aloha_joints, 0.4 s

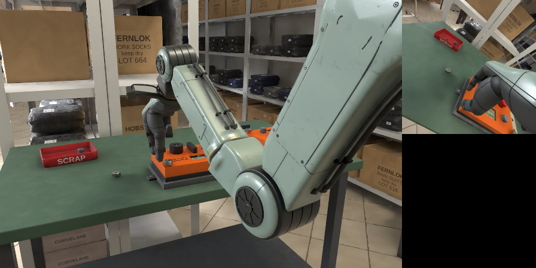R joints -12 20 108 -6 -91 7, 659 123 93, 0 0 -100, 100 5 0, 16, tips 19 32 148, 20 80 150, 8 53 90, -13 48 80. Torso joints 661. Base. Camera -111 281 367, 90 -33 -28, -34 -94 0
[-0.210, 0.342, 1.880, -0.097, -1.580, 0.130, 0.14, 0.019, 0.032, 0.148, 0.020, 0.080, 0.150, 0.008, 0.053, 0.090, -0.013, 0.048, 0.080, 0.661, 0.000, 0.000, 0.000]

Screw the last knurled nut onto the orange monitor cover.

[-0.296, 0.463, 1.617, -0.177, -1.458, 0.261, 0.15, 0.020, 0.031, 0.148, 0.020, 0.082, 0.150, 0.008, 0.053, 0.090, -0.013, 0.048, 0.080, 0.661, 0.000, 0.000, 0.000]
